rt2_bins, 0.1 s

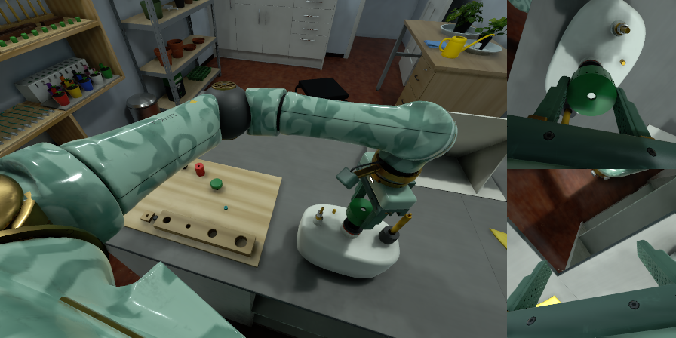R 305 -290 189, 0 0 -100, 0 100 0, 110. L 476 -3 199, 1 1 -100, 81 58 1, 55. Base. Head 35 47. Camera 141 45 598, 56 39 -74, 57 -82 0

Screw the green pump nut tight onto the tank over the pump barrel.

0 128 128 128 128 128 128 0 128 128 124 128 128 128 151 128 128 128 128 128
